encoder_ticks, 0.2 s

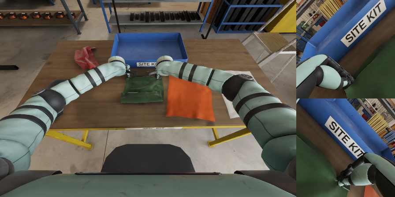R joints 66 28 -71 75 55 -73 90, 588 -58 14, -1 3 -100, 100 1 -1, 0, tips 12 34 106, 18 39 105, 4 42 106. L joints 54 33 -55 79 51 -73 79, 591 120 12, 0 -7 -100, -100 -1 0, 0, tips 11 -41 103, 18 -38 104, 4 -40 104. Torso joints 303. Base. Head 0 55. Camera 99 0 557, 52 0 -86, 0 -100 0
2797,2370,1245,2897,2677,1219,3075,0,12,34,106,18,39,105,4,42,106,2663,2426,1424,2951,2632,1212,2948,0,11,-41,103,18,-38,104,4,-40,104,303,0,0,2048,2048,2673

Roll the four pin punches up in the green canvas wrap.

2793,2370,1244,2899,2674,1219,3077,0,17,71,87,14,20,93,4,30,99,2660,2426,1424,2954,2629,1212,2949,0,17,-67,87,15,-20,94,4,-31,99,303,0,0,2048,2048,2673
